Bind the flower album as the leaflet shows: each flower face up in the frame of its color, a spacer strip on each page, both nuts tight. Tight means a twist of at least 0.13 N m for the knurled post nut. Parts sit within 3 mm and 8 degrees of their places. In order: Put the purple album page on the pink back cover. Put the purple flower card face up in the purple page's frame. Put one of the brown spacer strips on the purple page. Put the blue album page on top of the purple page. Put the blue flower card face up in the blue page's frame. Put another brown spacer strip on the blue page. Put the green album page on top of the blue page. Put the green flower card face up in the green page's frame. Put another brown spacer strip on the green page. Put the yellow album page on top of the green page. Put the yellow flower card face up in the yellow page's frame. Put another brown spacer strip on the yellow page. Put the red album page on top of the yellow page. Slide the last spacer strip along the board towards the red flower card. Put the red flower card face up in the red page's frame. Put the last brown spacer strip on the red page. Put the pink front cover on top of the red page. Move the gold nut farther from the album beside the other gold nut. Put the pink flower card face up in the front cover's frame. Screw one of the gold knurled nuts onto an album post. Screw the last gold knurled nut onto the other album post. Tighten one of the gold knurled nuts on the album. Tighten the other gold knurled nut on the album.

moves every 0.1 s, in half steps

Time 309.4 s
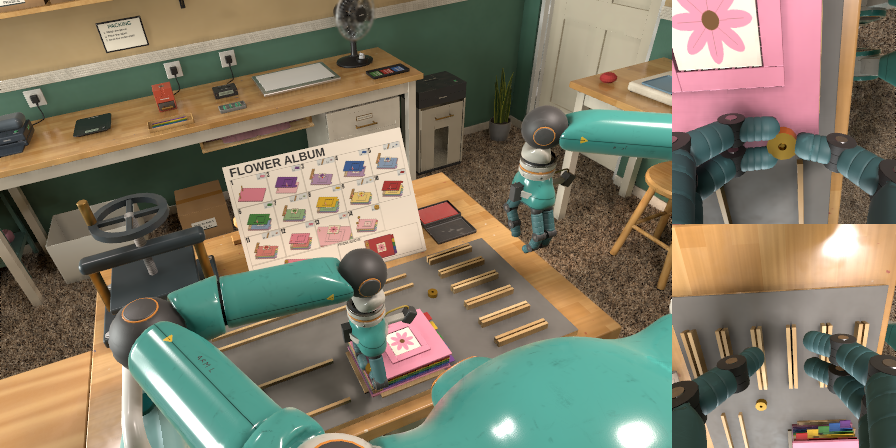C536 R576655436500600500534500406029t500476645i512523646m488523647e643599404 L495679382500600500514500401009t500515629i512489630m488489630e426614355

L500500500499612502500
L500500500500614500500e500492500
L500500500500614500500
L502500501502612501500
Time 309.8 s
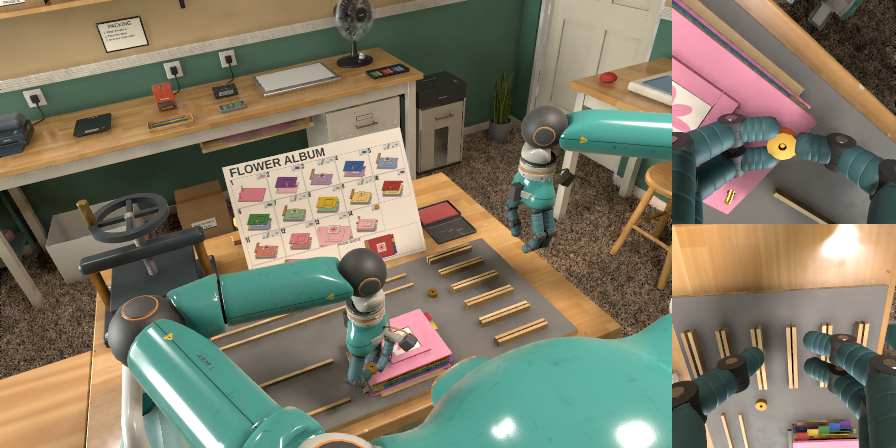C536 R576655436500600500534500406029t500476645i512523646m488523647e643599404 L495679382500600500436500423009t500515629i512489630m488489630e426613355

L502500501502604501500
L502500501500566500500
L502500501500526500500
hold
